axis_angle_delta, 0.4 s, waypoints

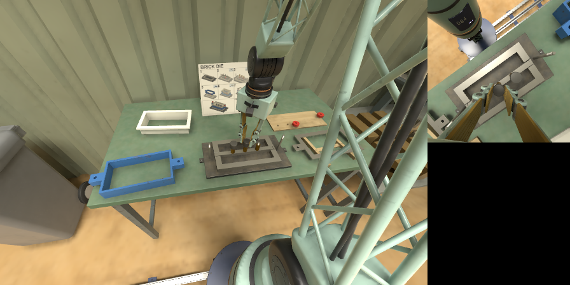R 514 -51 118, -1 0 -100, 72 70 -1, 32. Base. Head -11 48. Camera 57 195 648, 66 -13 -74, -19 -98 0

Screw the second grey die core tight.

position: 0.0 0.1 0.0; rotation: 0.00 0.00 -1.00 38.3; gripper: 2.2
base: 0.0 0.0 0.0
